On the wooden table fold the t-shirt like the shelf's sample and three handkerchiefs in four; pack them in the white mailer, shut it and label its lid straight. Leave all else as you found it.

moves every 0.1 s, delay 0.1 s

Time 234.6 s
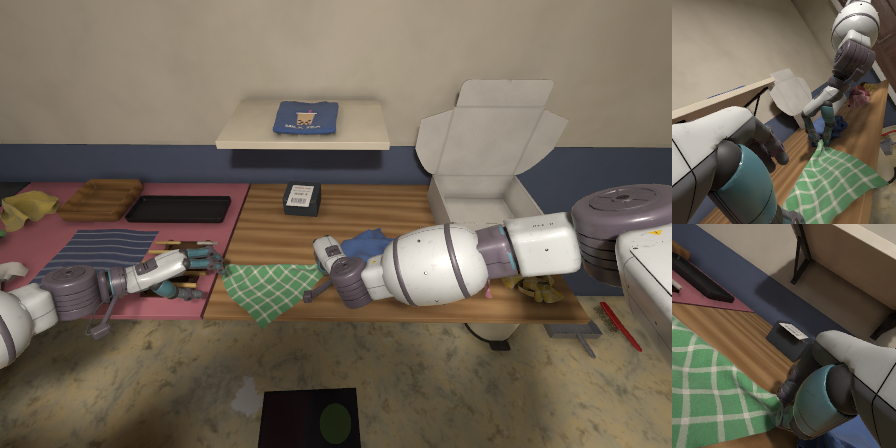C543 R492672391490592537474462589000t520549654i530565655m506561655e603575324 L423655362549581533436559451064t521484653i530400654m506400654e337583238 E500543

L504502484504499495500e505523473
L504501484505499495500e506522472
L504502483505499495500e507523472
L504502482505499495500e508523472
L505504478505499494500e513529465
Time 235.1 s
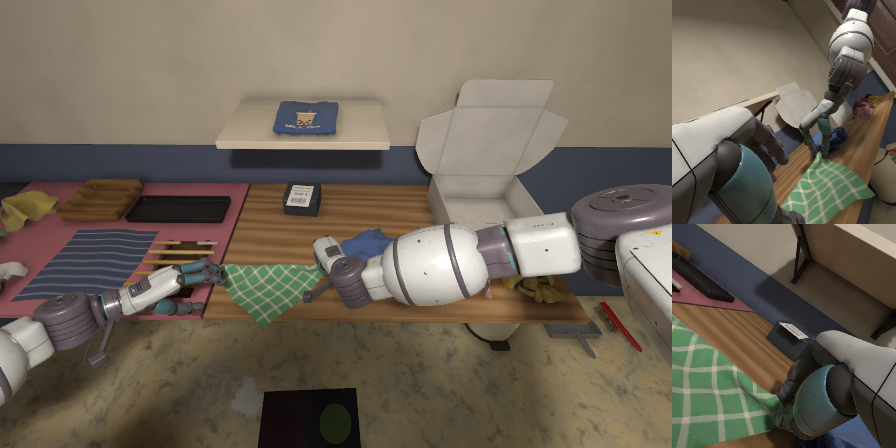C543 R492672390490592537474462589000t520549654i530565655m506561655e603575324 L425656353555573541442568455064t521484653i530400654m506400654e340594224 E500543

L506505475507498492500e520536458
L508508473509498491500e529545454
L509513475510498489500e539555455
L510518479510498488500e550561460
L511522484510498487500e557561469
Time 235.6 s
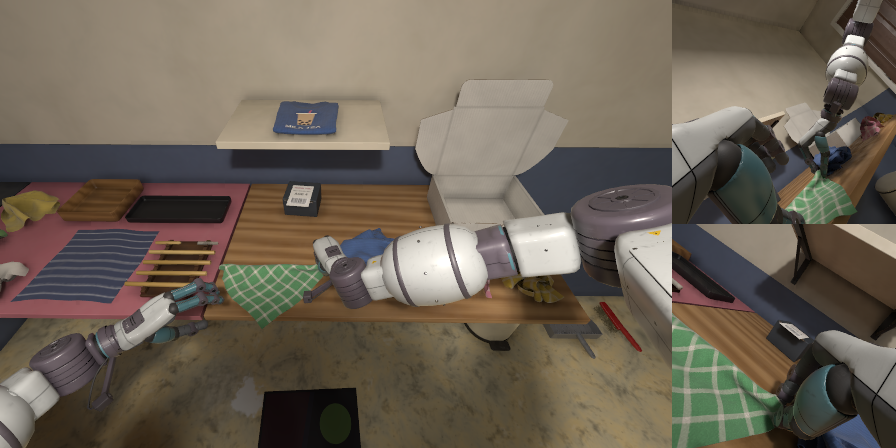C543 R492672391490592537474462589000t520549654i530565655m506561655e603575324 L428658342562559551454580463064t521484653i530400654m506400654e351612206 E500543

L512522489511499487500e562557479
L512526490511499487500e564553487
L512525491511499487500e564548493
L513526491510499487500e564542499
L514526493510499488500e564537506
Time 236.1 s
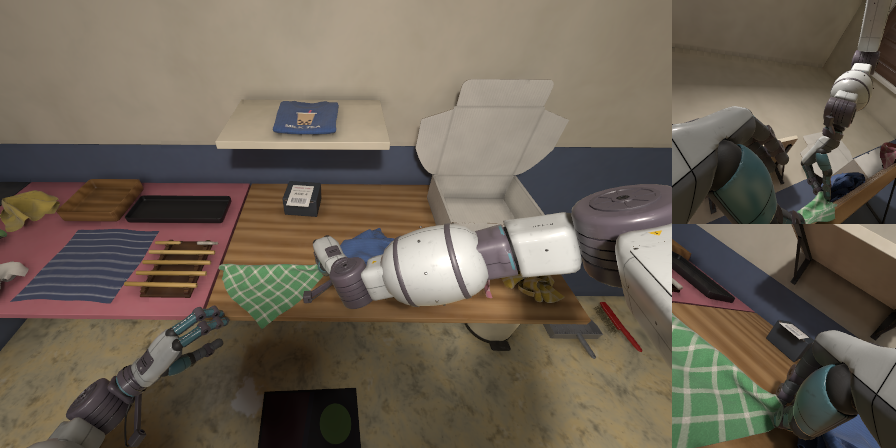C543 R492672390490592537474462589000t520549654i530565655m506561655e603575324 L434670335572530563477595481064t521484653i530400654m506400654e389644194 E500543

L516528498509499489500e563533515
L517530503506499492500e558528520
L515526508503500496500e545521521
L511518508e530513517
L506510505
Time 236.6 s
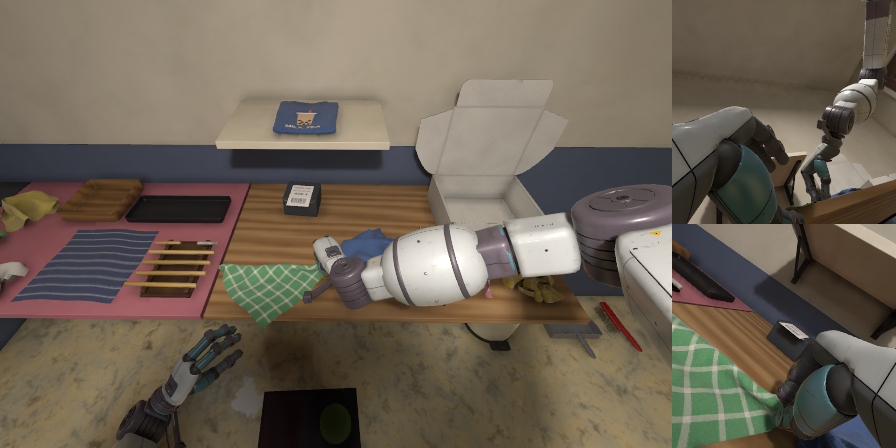C543 R492672390490592537474462589000t520549654i530565655m506561655e603575324 L442683335574511567491599493064t521484653i530400654m506400654e415657202 E500543

hold
hold
hold
hold
hold
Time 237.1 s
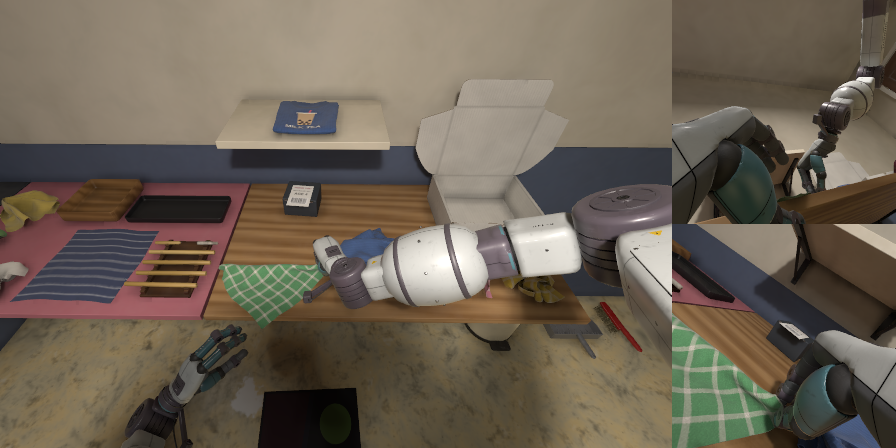C543 R492672390490592537474462589000t520549654i530565655m506561655e603575324 L443684336574512566491599492064t521484653i530400654m506400654e416658203 E500543

L500500499
hold
hold
hold
L503499504t500496500i500502500m500502500e506502503
L507498508t500493500i500505500m500505500e511504507
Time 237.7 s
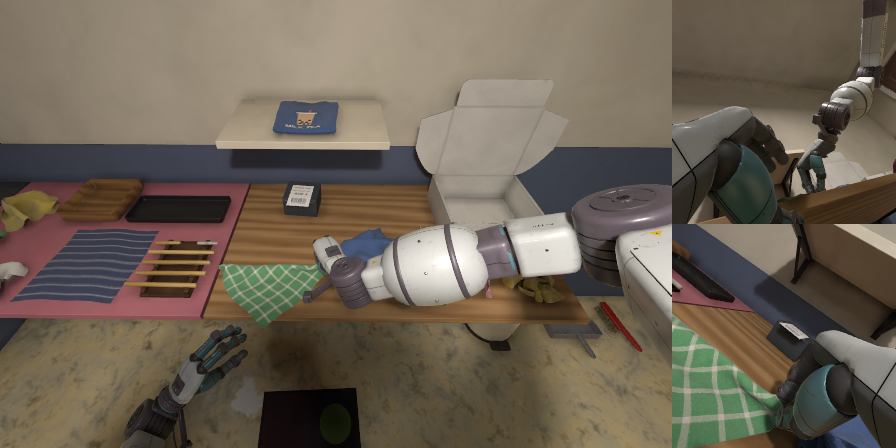C543 R492672390490592537474462589000t520549654i530565655m506561655e603575324 L443684336574512566491599492064t521484653i530400654m506400654e416658203 E500543

L512496513m500509500
L514495517i500505500m500504500
L515494519t500497500i500505500m500504500
L515495518t500497500i500505500m500503500
L513495514t500501500i499500500m500500501
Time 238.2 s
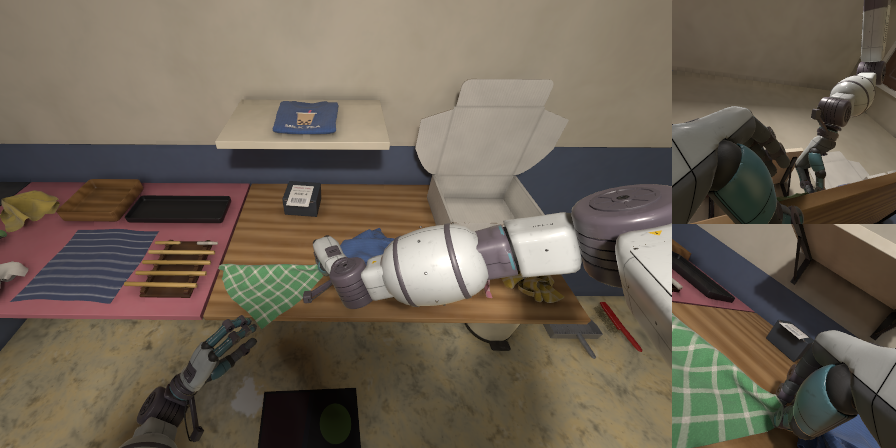C543 R492672391490592537474462589000t520549654i530565655m506561655e603575324 L449682343574512566491599492049t522477653i530408654m506407654e422660209 E500543

L510496509t500496500i500502500m500501500
L505498504t499500500i500501500m500501500
Lt500498500m500501500
Lt500493499i500505499m500503499
Lt500499500i500501500m500501500
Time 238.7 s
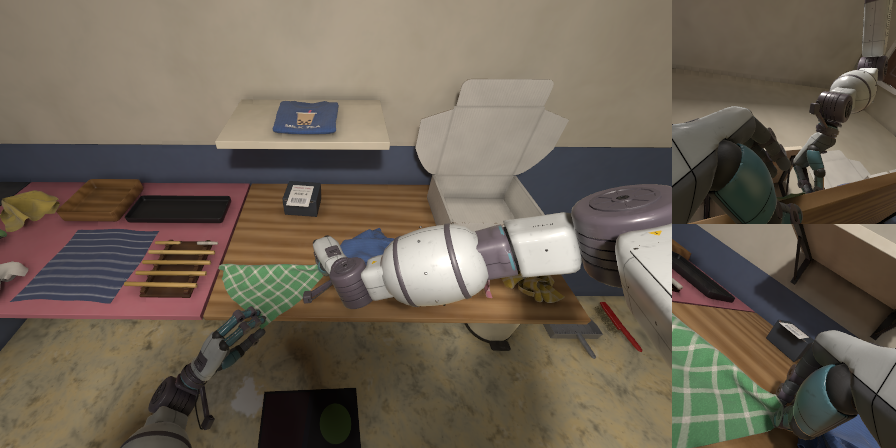C543 R492672390490592537474462589000t520549654i530565655m506561655e603575324 L453680347574512566491599492045t521475653i530410654m506409654e423660211 E500543

Lm500501500
Lt500499501i500502501m500504501
Lt500496500i500504500
Lm500505500
Lt500495500i500505500m500506500
